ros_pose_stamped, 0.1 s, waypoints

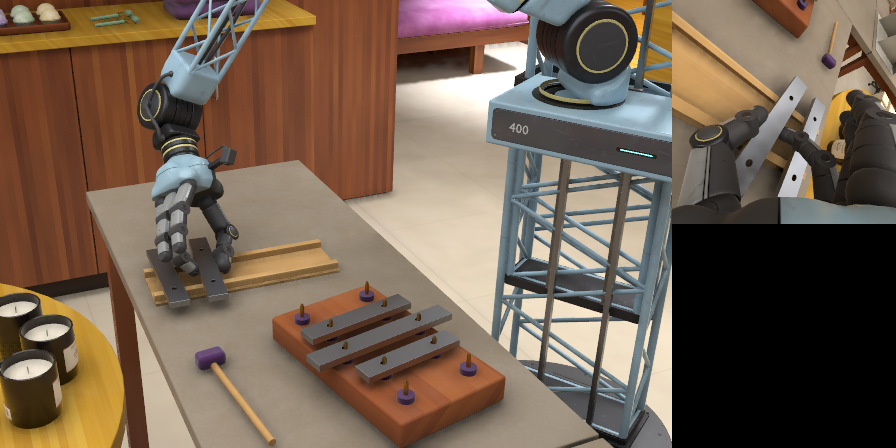R 655 -356 45, 43 65 -63, 87 -10 48, 101, tips 0 -34 176, 30 90 178, 0 90 178, -30 2 173. Camera 1542 512 682, -74 -52 -43, -57 82 0
pose: {position: {x: 0.6554, y: -0.3562, z: 0.0449}, orientation: {x: -0.609, y: -0.668, z: -0.423, w: 0.066}}
gripper: {position: 0.1013}
thumb: {thumb_x: 0.0000, thumb_y: -0.0344, thumb_z: 0.1755}
index: {index_x: 0.0303, index_y: 0.0903, index_z: 0.1782}
middle: {middle_x: 0.0000, middle_y: 0.0903, middle_z: 0.1782}
ring: {ring_x: -0.0303, ring_y: 0.0022, ring_z: 0.1732}

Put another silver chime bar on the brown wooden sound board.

pose: {position: {x: 0.6603, y: -0.3283, z: 0.0949}, orientation: {x: -0.658, y: -0.618, z: -0.428, w: 0.038}}
gripper: {position: 0.0874}
thumb: {thumb_x: 0.0000, thumb_y: -0.0205, thumb_z: 0.1718}
index: {index_x: 0.0303, index_y: 0.0901, index_z: 0.1782}
middle: {middle_x: 0.0000, middle_y: 0.0901, middle_z: 0.1782}
ring: {ring_x: -0.0303, ring_y: -0.0129, ring_z: 0.1644}
